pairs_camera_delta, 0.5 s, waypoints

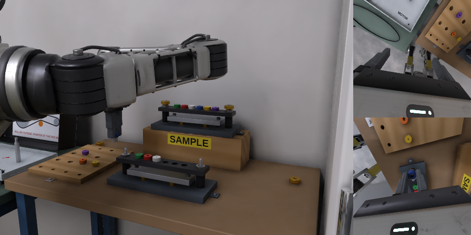R -176 43 910, 0 98 21, 42 -19 89, 21. L -519 -82 890, 1 98 21, 100 1 -9, 110. Base. Camera 347, 0 -98 -21

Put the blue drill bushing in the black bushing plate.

R: position x=+128 y=+14 z=-61 rotation rx=-0.3 ry=+0.0 rz=-0.1 grip=-21 | L: position x=+0 y=+0 z=+0 rotation rx=+0.0 ry=+0.0 rz=+0.1 | base forward=+0 left=+0 turn_left=+0.0
